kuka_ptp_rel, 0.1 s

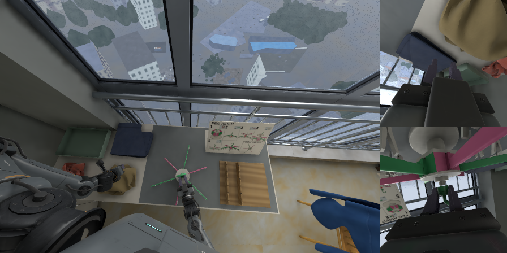R joints -25 10 -51 80 15 10 -5, 214 78 118, 70 58 -42, -64 77 0, 25. L joints 24 81 -120 119 35 -54 -60, 112 458 174, 27 33 -91, -77 64 0, 32. Torso joints 658. Base. Head 22 67. Camera 214 22 1007, 36 15 -92, 37 -93 0

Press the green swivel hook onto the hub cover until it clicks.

R: PTP_REL {A1 0.13, A2 -0.14, A3 0.03, A4 -0.47, A5 -0.04, A6 0.26, A7 0.07}
R: GRIP(0.7)
